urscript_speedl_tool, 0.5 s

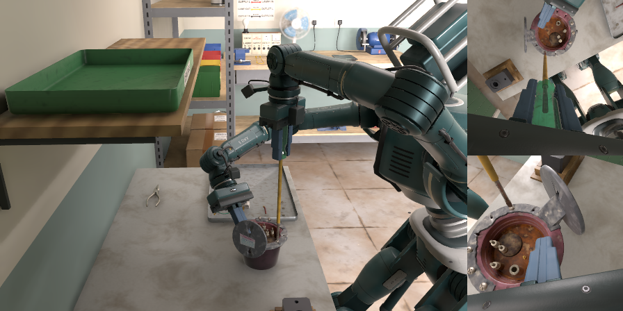R 25 603 919, 40 69 -60, -77 -10 -63, 0. L 105 370 885, 0 100 1, 65 -1 76, 23. Base. Camera 703, 0 39 92, 100 1 0

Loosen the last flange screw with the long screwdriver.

speedl(in_tool([0.000, 0.000, 0.000, 0.00, 0.00, 0.00]), a=5) # right
rq_move(255) # right
speedl(in_tool([0.003, 0.000, 0.000, 0.01, 0.01, -2.03]), a=5) # left
rq_move(254) # left
set_base([0.000, 0.000, 0.000])
